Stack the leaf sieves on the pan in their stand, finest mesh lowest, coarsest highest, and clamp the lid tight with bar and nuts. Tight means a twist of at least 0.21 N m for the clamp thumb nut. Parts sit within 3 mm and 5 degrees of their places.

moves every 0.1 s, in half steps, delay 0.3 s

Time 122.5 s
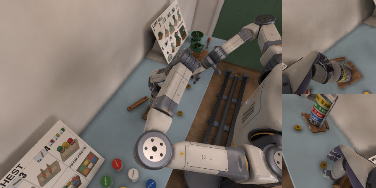C552 R570690415500600500400500500039t515520624i521574625m504575625r487575622l473577609e665626458 L518649372504600497587495450015t515468624i521439626m504436625r488443622l472442609e504612286

L502534499
L500522500501500504500
L500518500e499504498
L500516500e499502498
L500510500
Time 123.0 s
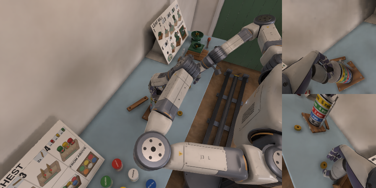C552 R570690415500600500400500500039t515520624i521574625m504575625r487575622l473577609e665626458 L518655372499600498587500450015t515468624i521439626m503437625r488443622l472442609e504615286

hold
Lt502482494i499511496m501508497
Lt502480493i499512496
Lt502484495i499509497m501507497
Lt500495499i500503499m500502499
Lt500501500i500499500m500499500r500499500l500499500
Lt500503500i500497500m500497500r500496500l500496500
Lt500505500i500495500m500495500r500494500l500494500
Lt500513500i500485500m500488500r500488500l500484500
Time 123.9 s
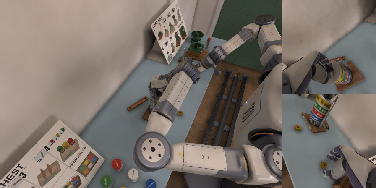C552 R570690415500600500400500500039t515520624i521574625m504575625r487575622l473577609e665626458 L518657372498600499587501450016t515468624i522439626m503436625r488443622l472442609e504616286

Lt500513500i499484500m500492500
Lt500511500i499486499r500489500l500490500
Lt500502500
Lt500498500i500500499
Lt500495500i500500501m501501500
